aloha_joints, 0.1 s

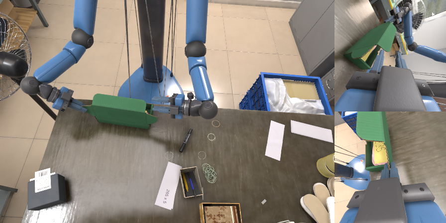R joints 23 26 72 50 -111 -96, 559 -248 128, 5 76 -64, 100 -7 -1, 6. L joints 9 29 69 77 -112 -30, 557 87 219, -19 -95 -25, -56 -11 82, 35. Torso joints 659. Base. Camera 996 129 973, -47 1 -88, -6 100 5
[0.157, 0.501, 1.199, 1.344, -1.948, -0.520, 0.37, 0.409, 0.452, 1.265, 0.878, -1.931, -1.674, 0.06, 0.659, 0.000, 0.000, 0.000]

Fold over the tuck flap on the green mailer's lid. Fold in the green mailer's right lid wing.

[0.157, 0.511, 1.291, 1.259, -1.966, -0.692, 0.37, 0.408, 0.452, 1.264, 0.876, -1.931, -1.674, 0.00, 0.658, 0.000, 0.000, 0.000]
